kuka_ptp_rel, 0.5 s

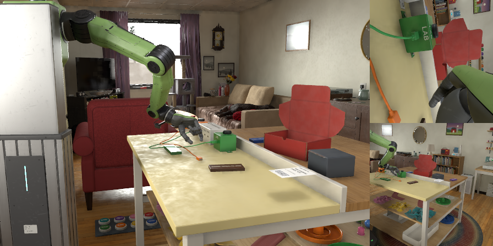R joints -49 60 103 -93 87, 89 -600 81, -62 -38 -68, 39 -91 15, 19, tips 15 23 124, 15 71 125, 7 43 75, -10 40 66. Torso joints 802. Base. Camera -1291 -524 387, 99 -2 -17, -2 -100 -1

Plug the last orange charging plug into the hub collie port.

PTP_REL {A1 7.66, A2 -7.08, A3 -12.39, A4 10.64, A5 -8.24}
GRIP(16.7)
SET_thumb({thumb_x 0.6, thumb_y -0.1, thumb_z 0.6})
SET_index({index_x -0.1, index_y -1.1, index_z 0.6})
SET_ring({ring_x 0.0, ring_y 0.0, ring_z 0.9})
